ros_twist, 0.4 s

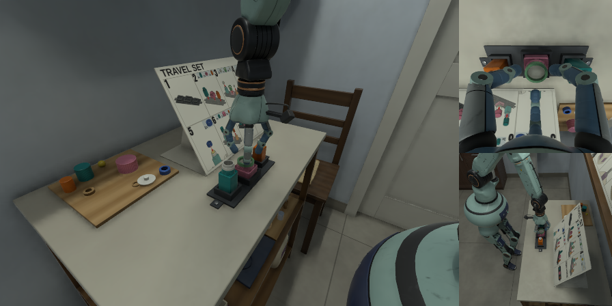R 411 -113 879, 0 0 -100, 31 95 0, 52, tips 0 -34 146, 30 17 146, -30 17 146. Base. Camera 115 239 1144, 62 -60 -50, -70 -72 1

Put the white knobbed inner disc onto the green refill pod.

twist: {linear: {x: 0.036, y: 0.088, z: 0.105}, angular: {x: 0.00, y: 0.00, z: -0.03}}
gripper: {position: 0.027}
thumb: {thumb_x: 0.000, thumb_y: 0.028, thumb_z: -0.002}
index: {index_x: -0.027, index_y: -0.015, index_z: -0.003}
middle: {middle_x: 0.027, middle_y: -0.016, middle_z: -0.003}
cmd_vel: {linear: {x: 0.000, y: 0.000}, angular: {z: 0.000}}
